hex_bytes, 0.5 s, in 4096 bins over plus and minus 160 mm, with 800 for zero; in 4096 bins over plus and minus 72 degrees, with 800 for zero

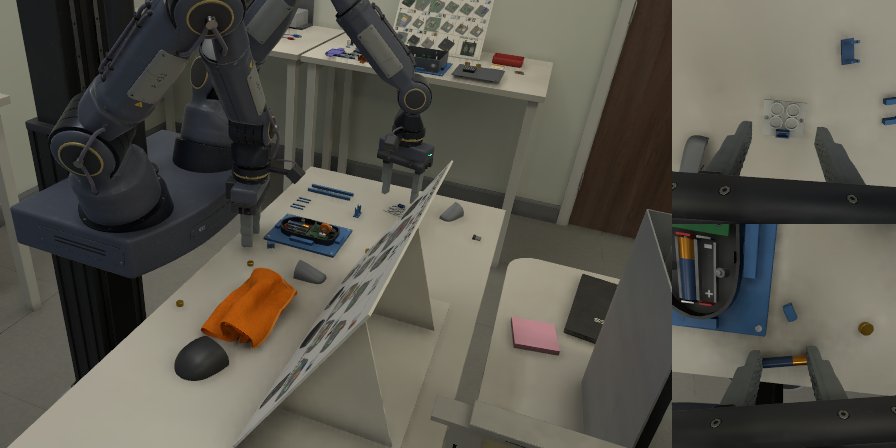R -123 594 988, 0 100 0, -14 0 -99, 42. L 183 568 1160, 0 100 0, -82 0 57, 60. Base. Camera 1413, 4 49 87, 100 -7 0

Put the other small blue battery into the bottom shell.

8577DA6357FD80B8AAB4E8038037FD80080080073C800800800
